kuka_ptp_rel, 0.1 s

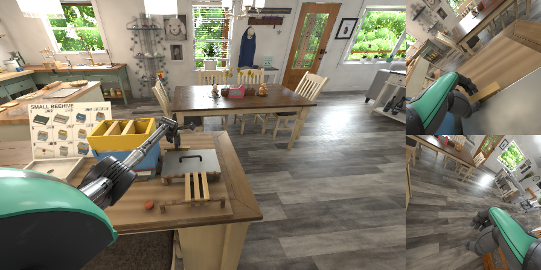R joints 64 101 -30 117 97 -83 22, 366 -405 1350, 0 0 -100, 100 -1 0, 34, tips 15 22 124, 21 72 125, 4 72 125, -13 72 122, -27 74 109. L joints 44 36 -16 48 21 -58 28, 607 532 982, 0 -1 -100, -80 -60 1, 16, tips 15 -31 124, 23 -62 125, 6 -63 125, -10 -40 61, -21 -40 55. Torso joints 421. Base. Head 31 32. Camera 79 47 1503, 72 44 -53, 52 -85 0

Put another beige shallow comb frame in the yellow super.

R: GRIP(34.2)
L: PTP_REL {A1 0.02, A2 0.14, A3 0.06, A4 0.42, A5 0.06, A6 -0.42, A7 0.00}
L: GRIP(1.9)
